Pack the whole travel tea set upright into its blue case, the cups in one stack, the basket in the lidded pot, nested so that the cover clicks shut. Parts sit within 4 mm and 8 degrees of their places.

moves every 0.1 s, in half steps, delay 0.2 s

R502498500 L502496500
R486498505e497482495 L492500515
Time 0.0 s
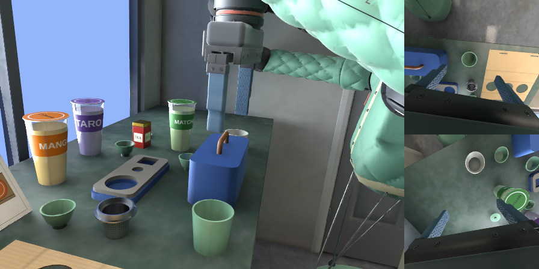C517 R517521505500600500460500408110e576509608 L514525353500600500460500408110e596525275

R463496510e501448496 L477506538e452498511
R436496520e505420495 L460512563e425494521
R415496529e501416486 L446516582e409480528
R406496541e492446480 L441518593e406460533
R406496548e483484477 L440520595500500502460e407450535
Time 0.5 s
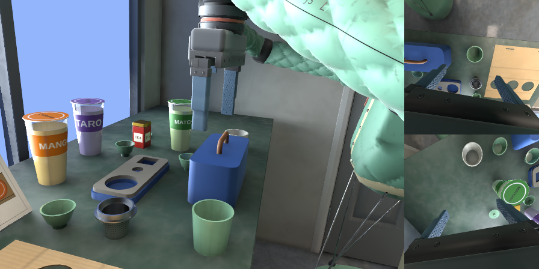C517 R506522507501600500460501408110e577499607 L508528362500600500460500408110e588524277

R413498555e480506479 L443518593500498502460
R416496560e480508479 L442518597501498502479
R422496570e484508482 L446520598
R428496577e485508484 L448520597502500500500e419414555
R435496583e488508489 L450520599e418406567
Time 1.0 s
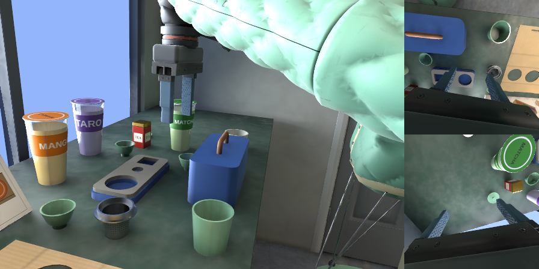C517 R482521521501600500460500408110e575492604 L491534387500600499461500408068e565510286

R442498589e490508491 L451518601e419412573
R452498591e493508494 L456520600501498502500e419428579
R457496595e495508495 L457520605e418430587
R467498587e495508495 L459520603e424422595
R475498578e493508494 L463518604
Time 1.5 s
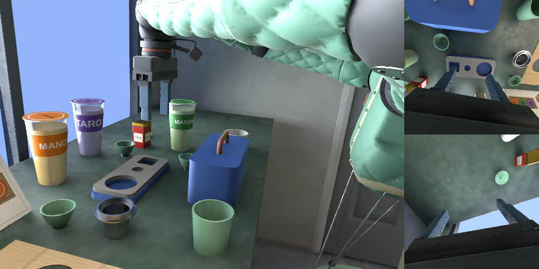C517 R465521544501600500460500408110e574492603 L478540413500600499462499408068e545488303

R485496564e493506494 L464518607e427436608
R490496549 L466520609e431434617
R495498528 L468520608e437442619
L472520610e434466620
L475520607502498500500e438488615
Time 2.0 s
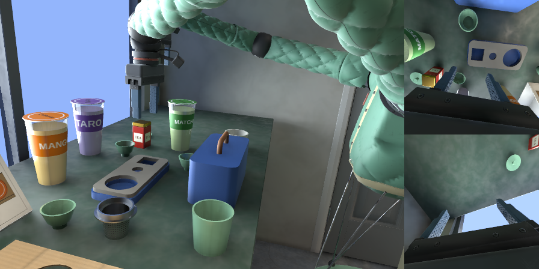C517 R459521561501600500460500408110e576492605 L467546440500600499462499407068e528469328

R502496499 L476520607e439496617
L477518604e445502610
L483514590e454506598
L488512569e464510580
L492508552e473514563
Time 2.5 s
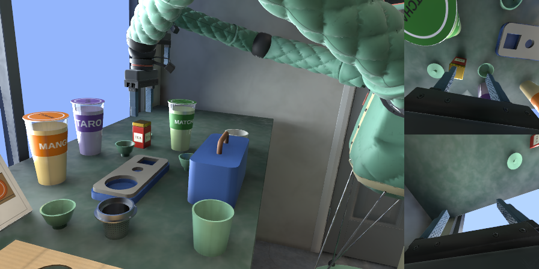C517 R459521562500600500460500408110e576492605 L460552468500600499463500407068e514462355

L495504532
hold
L501498502
hold
hold
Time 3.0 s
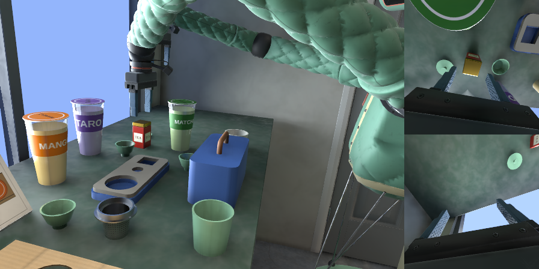C517 R459521562500600500460500408110e576492605 L457554477500600500463500407068e510462367

hold
hold
R504496501 L504496501
R506494501 L506494501
hold
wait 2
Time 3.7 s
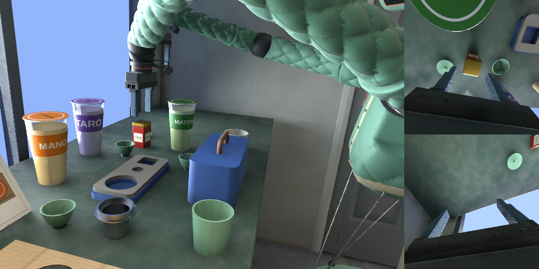C517 R459521562500600500460500408110e576492605 L458554477500600500463500407068e510462367

L502508499
L502520499
L504532499
L504536501
L502534500
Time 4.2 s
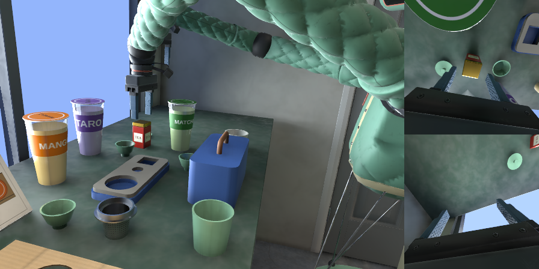C517 R459521562500600500460500408110e576492605 L458557477500600500463500407068e510463367

L502526500
L504520501
L504514501
L502506500
L502500500
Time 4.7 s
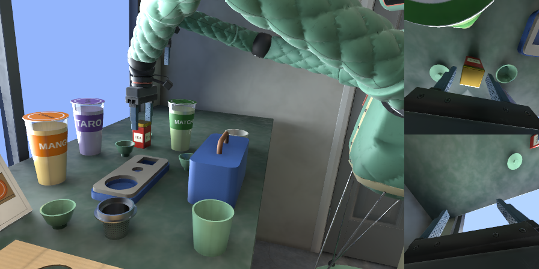C517 R459521562500600500460500408110e576492605 L458566477500600500463500407068e508466368

hold
L504496501498500500468
hold
L502498500
hold
hold
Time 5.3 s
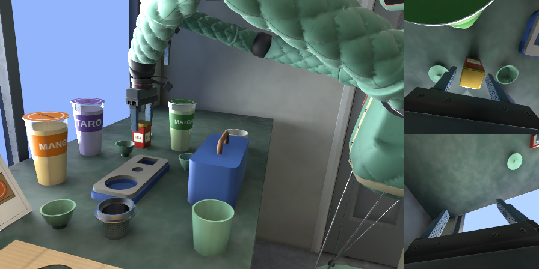C517 R459521562500600500460500408110e576492605 L458566477500600499463500407068e508466369

hold
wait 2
L504470499500508500490e495508505
L505442497500518500500e500500498
L504428491500530502500
L508432483500536502500
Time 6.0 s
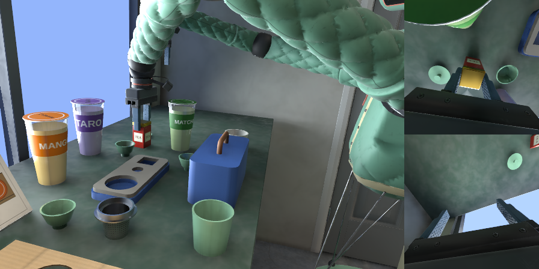C517 R459521562500600500460500408110e576492605 L458565477501600499461500408044e508466368

R504496501 L511446472500538500500
L513460462500540500500
L513480454500540500500
L515490452500538500500
L515496452500538500500e511502472
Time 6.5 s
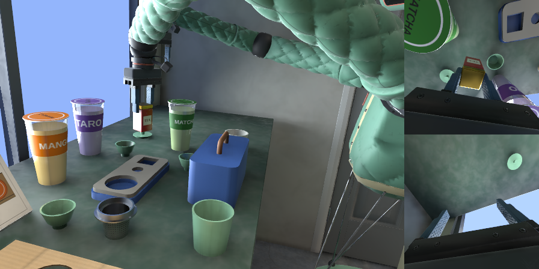C517 R459521562500600500460500408110e576492605 L460550470499600500431500428044e513464356

L515496452498538500500e514494477
L515494452498540500500e510504474
L517496453500540500500e512504474
L515498452500538500500e515492481
L515496452500538500500e514502477
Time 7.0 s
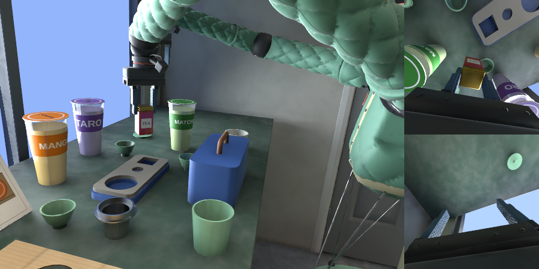C517 R460521562500600500460500408110e576492605 L463549458500600500411500454044e518463347

L515496452500538500500
L516498450500538500500
L516496448498538500500
L517498445498540500500
L519508447500538500500
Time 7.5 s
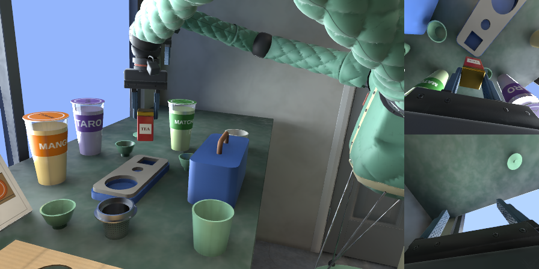C517 R459521562500600500460500408110e576492605 L467550443500600501400500492044e526466332

L516522448500536500500
L512530466500530500500
L506530485500522502500
L505520497
L504506501
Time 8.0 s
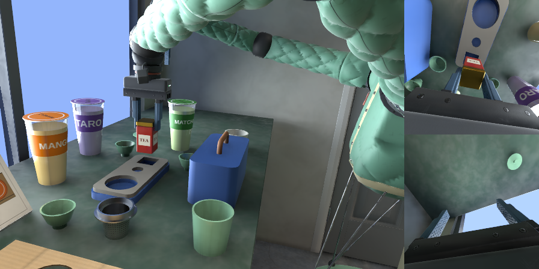C517 R459521562500600500460500408110e576492605 L470555431500600501403500523044e530473322

L502498500500500500500
L502496500
hold
hold
hold
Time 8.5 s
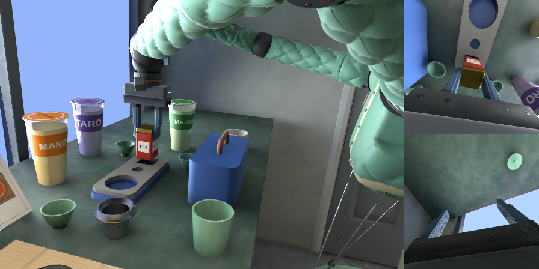C517 R459521562500600500460500408110e576492605 L470557431500600500403499526044e530473322

hold
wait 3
L506506501
L508518500498502501500e485512511
L508524500e485512513
L504526501e485496519
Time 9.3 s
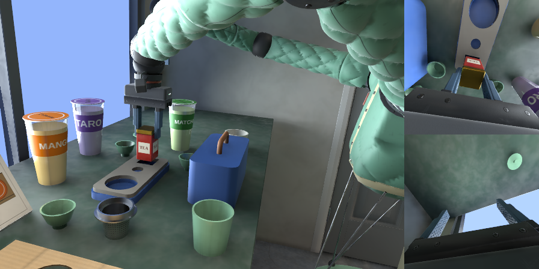C517 R459521562500600500460500408110e576492605 L471560431499600500404499526044e530474322

L502520500e489482522
L502510500e489482522
L504502501e490492516
L502498500e491496512
hold
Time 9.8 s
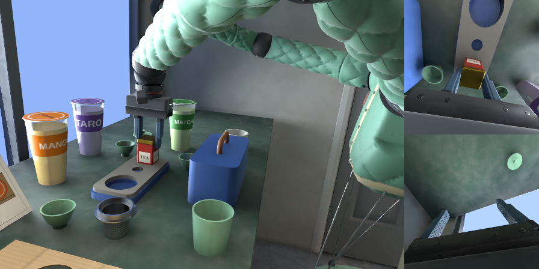C517 R459521562500600500460500408110e576492605 L471565431499600499404499527044e529472324

L502496500
L504496501500500500514
hold
hold
hold
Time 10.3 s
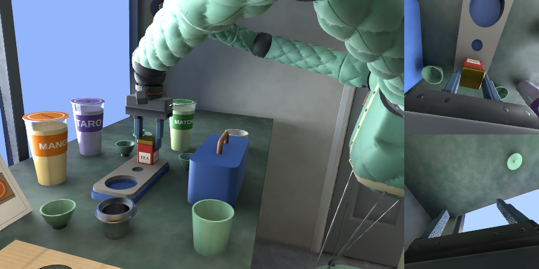C517 R459521562500600500460500408110e576492605 L471565431499600500404499527054e529471324

L502496500
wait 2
L502470500
L503444503500502500500
L510438511502514499500
L517450516502528499524
L521474524501534496500
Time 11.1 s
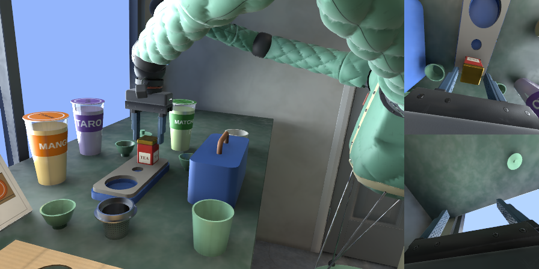C517 R459521562500600500460500408110e576492605 L471560431499600500404499527058e531470324

L524490530501536496500
L526502531503536497500
L529504525503536497500e479514520
L530504520503536497500
L531506518503536497500
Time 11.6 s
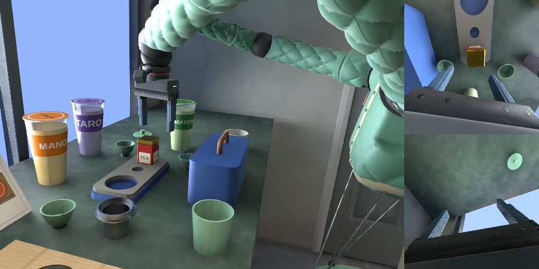C517 R459521562500600500460500408110e576492605 L477554438502600502418501557082e529468326

L532506514503538497500
L533506510503536497500
L534504504503536497500
L533504498503536497500
L532504493501536496500
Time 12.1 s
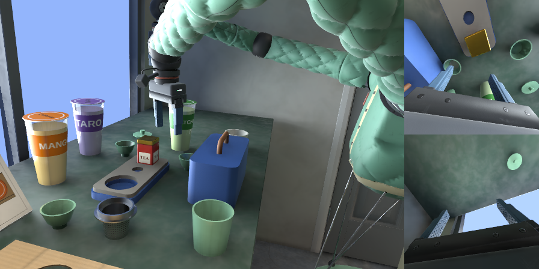C517 R459521562500600500460500408110e576492605 L485557442506600503442502581082e528471326

L535506490501538496500
L534506487503536497500
L533506483503536497500
L533510481503536497500
L529516482501536496500e500498500
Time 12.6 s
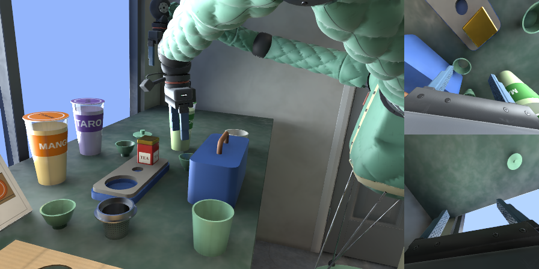C517 R459521562500600500460500408110e576492605 L492559440510599502469501595082e530473323

L524524487501532496500e494496509
L516524494501524496500e489502512
L509518496500514498500
L502506499
hold
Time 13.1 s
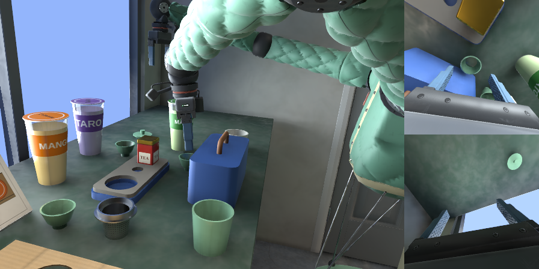C517 R459521562500600500460500408110e576492605 L499565436514599500499500600082e531475321

hold
hold
L504510501
L504522499
L505528497
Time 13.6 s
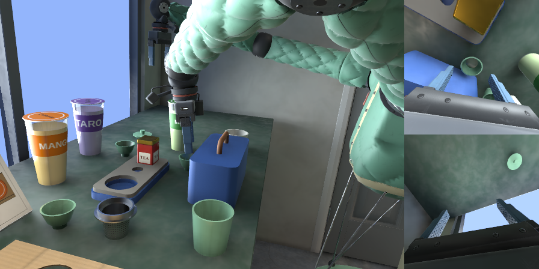C517 R459521562500600500460500408110e576492605 L499566435514599500501500600082e531475321

L505528497e488494516
L504524499e487484521
L502516500e486482523
L501506502e488492518
Le491498512
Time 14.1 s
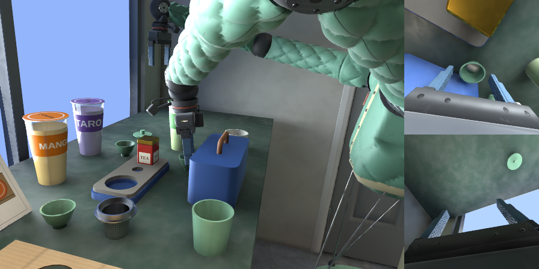C517 R459521562500600500460500408110e576492605 L499573435514599500501500600082e530474322

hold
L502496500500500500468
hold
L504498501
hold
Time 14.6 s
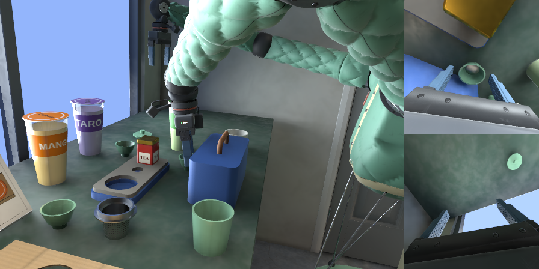C517 R459521562500600500460500408110e576492605 L499574435514599500501500600076e530473323

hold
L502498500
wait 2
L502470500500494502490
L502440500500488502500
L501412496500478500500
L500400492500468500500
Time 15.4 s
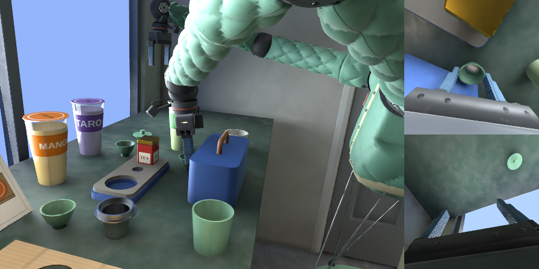C517 R459521562500600500460500408110e576492605 L499572435514599500499500600056e530472323

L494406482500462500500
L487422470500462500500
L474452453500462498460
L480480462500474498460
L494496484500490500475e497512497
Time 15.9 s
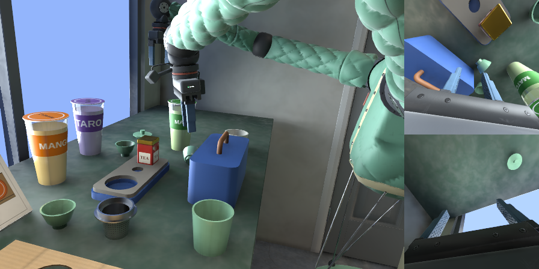C517 R460521562500600500460500408110e576492605 L497550431513599505470499596046e540468315

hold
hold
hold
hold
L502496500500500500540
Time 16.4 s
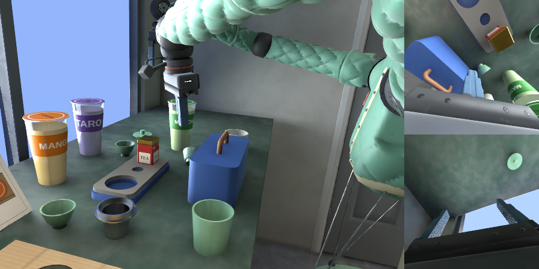C517 R459521562500600500460500408110e576492605 L494547426512599506460499591000e543471310

L502496500500500500540
L504496501500500500540
L504496501500500500540
L502496500500500500540
L502496500500500500534
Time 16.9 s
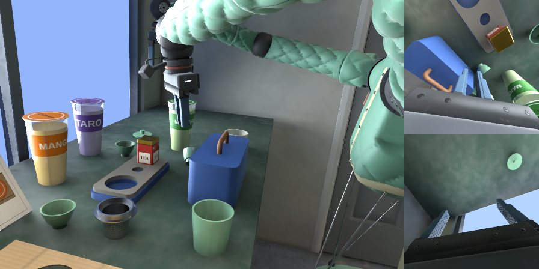C517 R459521562500600500460500408110e576492605 L494547426513599506460499591040e543471310

hold
hold
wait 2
L508504516495486503500
L513510532492474506500
R503498503 L514512538490468508500
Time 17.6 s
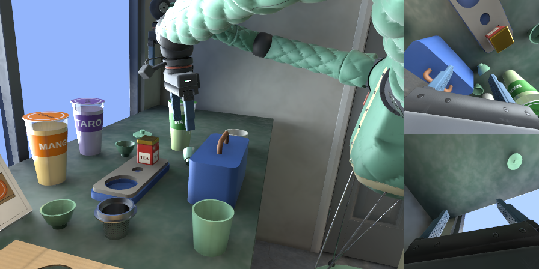C517 R459521562500600500460500408110e576492605 L494547426512599506459499591082e542470312

L511510533490466508500
L510510529490464508500
L510508527490466508489
L512508526490466508500
L510508525489464510500
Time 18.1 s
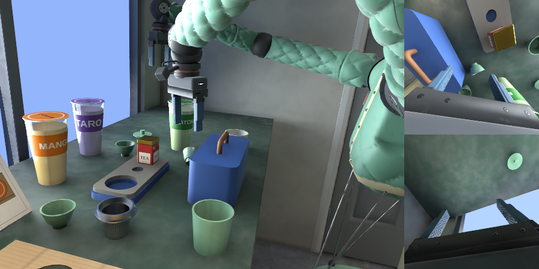C517 R459521562500600500460500408110e576492605 L497551435505600499433504574082e537459323

L510508525490466508500e472470557
L512506528490466508500
L512508528490466508500
L510508527490466508500
L510514525492466508500
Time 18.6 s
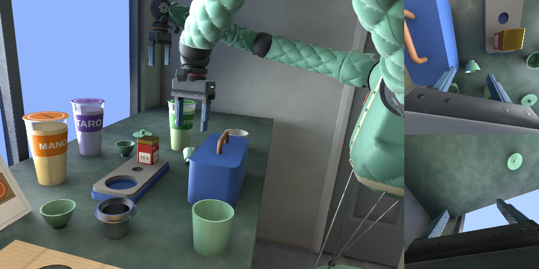C517 R459521562500600500460500408110e576492605 L499554441499600491414504551071e533451333

L511520523492466508500
L508526516492470506500e469492562
L506526510492476506500e466516541
L503518503495486503500e469532517
Le479532503
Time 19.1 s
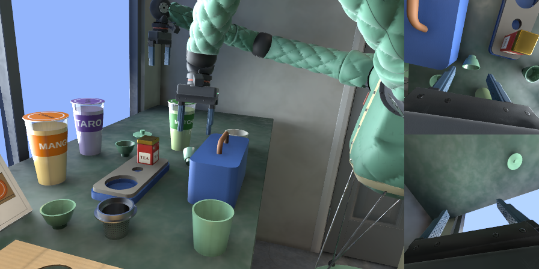C517 R459521562500600500460500408110e576492605 L501560448496598481402500520071e527444350

hold
hold
hold
hold
L502498500
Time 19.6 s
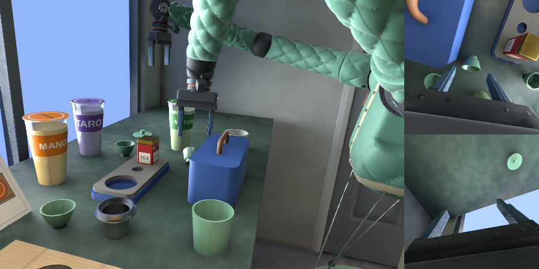C517 R459521562500600500460500408110e576492605 L501562447497598480401500516071e525447349

hold
hold
hold
hold
L502510500
L502526500
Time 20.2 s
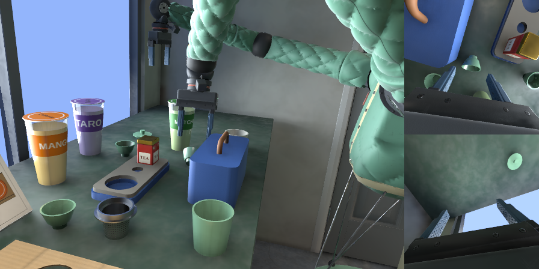C517 R459521562500600500460500408110e576492605 L501562448497598480401500516071e525448349

L502540500
L502544500
L504542501
L502534500
L502526500e478526513
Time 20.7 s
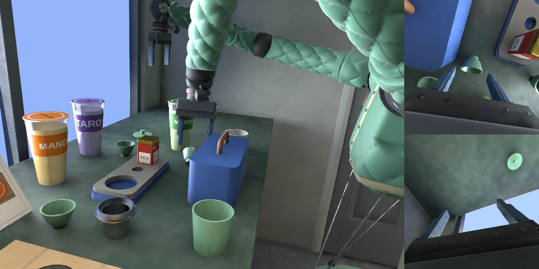C517 R459521562500600500460500408110e576492605 L501570448497598480401500516071e522450352

L502520500e481524512
L502508500e487514511
hold
hold
L504498501500500500479
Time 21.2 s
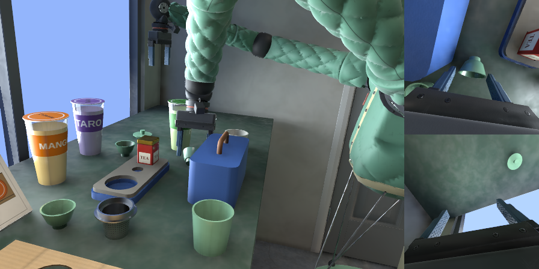C517 R459521562500600500460500408110e576492605 L501577448497598480401500516071e519454354

hold
hold
hold
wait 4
L502470500500500500490
L502440500502500500500
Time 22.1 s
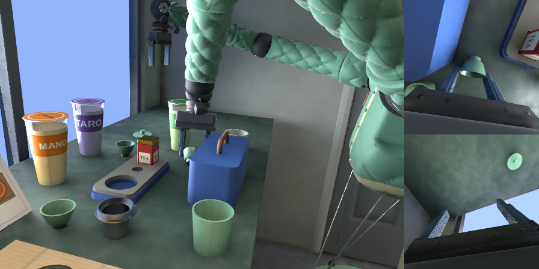C517 R459521562500600500460500408110e576492605 L501577448497598480401500516056e519454354

L502410500511500498500
L502398499519502496500
L497398485528502494500
L491410469535502492500e551556381
L482442448537504490500e551588370
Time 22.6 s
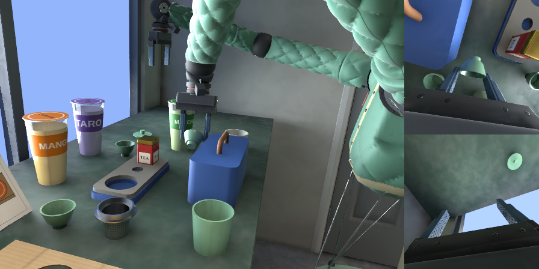C517 R460521562500600500460500408110e576492605 L501559447498599490401500517056e530452337

L475474434537504492500e550612376
L467492432537504492500
L461496439535504492500
L453494448535502492500
L445492456535502492500
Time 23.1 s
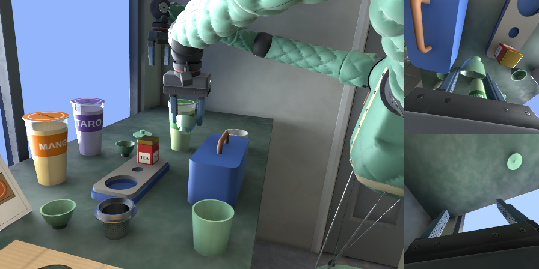C517 R459521562500600500460500408110e576492605 L495549434505598521402501520056e544474308

L435494462536504494500
L427498468536504494500
L429514477537502492500
L436532485535502492500
L457552490530502495500
